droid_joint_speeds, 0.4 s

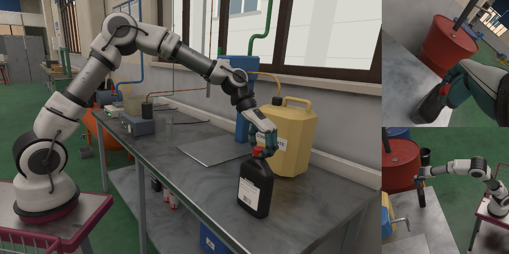R joints 39 34 -40 91 -15 41 67, 456 -735 215, 0 0 -100, -60 -80 0, 25, tips 16 25 124, 24 61 124, 4 70 125, -13 62 121. Camera -250 -627 508, 94 16 -31, 18 -98 3

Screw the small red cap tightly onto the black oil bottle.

[-0.07, 0.25, -0.18, -0.31, 0.16, 0.55, 0.51, 0.89, 0.000, 0.002, -0.002, 0.000, 0.002, 0.003, -0.002, 0.004, 0.001, 0.000, 0.000, 0.000]
